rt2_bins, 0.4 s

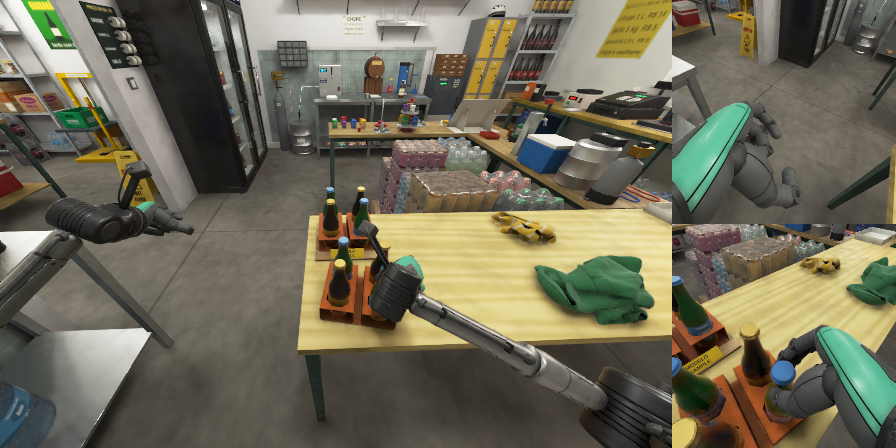R 449 -133 172, 50 25 -83, 45 -89 0, 23, tips 14 28 124, 24 64 126, 7 69 125, -10 43 56, -22 41 51. L 562 351 249, 48 -43 -76, -66 -75 0, 25, tips 17 -19 106, 17 -75 107, 6 -44 74, -10 -40 66, -21 -39 59. Base. Camera 105 -3 593, 79 -3 -61, -4 -100 0

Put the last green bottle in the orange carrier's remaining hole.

0 127 127 132 128 128 128 167 129 122 128 128 136 128 127 134 128 128 128 129 128 128 128 128 128 128 128 128 128 187 128 128 128 128 128 128 128 128 128 128 128 128 128 128 128 128 128 128
